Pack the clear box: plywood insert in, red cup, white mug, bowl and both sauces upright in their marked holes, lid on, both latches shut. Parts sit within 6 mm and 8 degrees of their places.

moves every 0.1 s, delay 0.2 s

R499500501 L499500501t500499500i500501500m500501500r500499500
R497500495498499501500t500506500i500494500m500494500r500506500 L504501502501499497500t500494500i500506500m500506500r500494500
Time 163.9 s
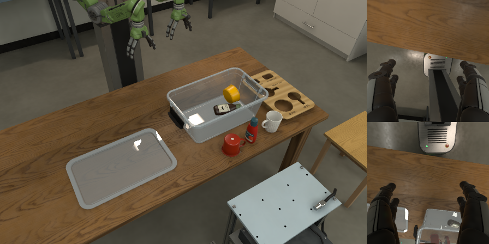C547 R443731603500600500577500564126t518426647i518574647m482574647r482426647e384696645 L495731651500600500423500436126t518574647i518426647m482426647r482574647e456695712

R494500486495496502500t500512500i500489500m500489500r500511500 L511502504504497493500t500488500i500512500m500512500r500488500
R489499471489491506500t500511500i500489500m500489500r500511500e501500499 L525503508507493485500t500488500i500512500m500512500r500488500e504509495
R483497454482486510500t500509499i500489499m500489499r500511499 L540502511510489476500t500491500i500511500m500511500r500489500
R478489437476480516500t500506500i500491500m500491500r500509500 L555492510511487464500t500494500i500511500m500511500r500489500
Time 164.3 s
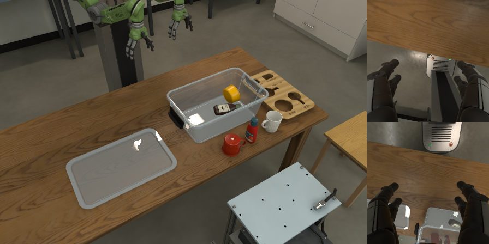C547 R441731598498600495574505567115t518435647i518565647m482565647r482435647e384696644 L499732652508600504425508434114t518565647i518435647m482435647r482565647e456695712

R474478422471474522500t500505500i500496500m500496500r500504500 L567478505510487453500t500495500i500511500m500511500r500489500
R474465415467471528500t500501500i500499500m500499500r500501500 L567462492504490445500t500495500i500504500m500504500r500496500
R476451416466471533500t500503502i500486501m500486501r500514501 L560446477498497443500t500494500i500504500m500504500r500496500
R482436423466472538500t500498500i500498500m500498500r500502500 L546436460492505445500t500501500
